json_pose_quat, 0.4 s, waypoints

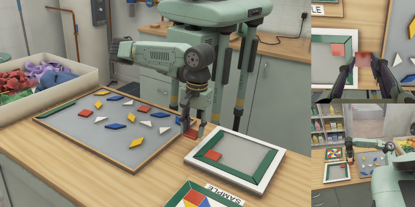R 555 347 80, 0 -1 -100, 20 -98 1, 43. Base. Camera 1187 822 576, -62 -64 -46, -72 69 1
{"arm": {"position": [0.555, 0.347, 0.080], "rotation": [0.003, 0.995, 0.099, -0.003], "gripper": 0.043}, "base": [0.000, 0.000, 0.000]}

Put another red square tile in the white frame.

{"arm": {"position": [0.541, 0.487, 0.074], "rotation": [0.001, 0.996, 0.087, 0.000], "gripper": 0.039}}
